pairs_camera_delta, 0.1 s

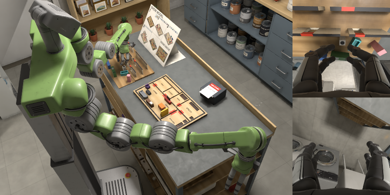R 372 306 1112, 10 68 73, 60 -62 50, 126, tips 18 -74 147, 18 74 147, -18 74 147, -18 -74 147. L -172 -256 1995, -12 75 65, 45 62 -64, 31, tips 18 23 147, 18 -24 147, -18 -24 146, -18 23 147. Base. Camera 1353, -10 -68 -73

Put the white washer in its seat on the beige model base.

R: position x=+0 y=+0 z=+0 | L: position x=+0 y=+0 z=+0 rotation rx=-0.1 ry=+0.0 rz=+0.0 thumb thumb_x=+0 thumb_y=+0 thumb_z=+0 index index_x=+0 index_y=+0 index_z=+0 middle middle_x=+0 middle_y=+0 middle_z=+0 ring ring_x=+0 ring_y=+0 ring_z=+0 | base forward=+0 left=+0 turn_left=+0.0
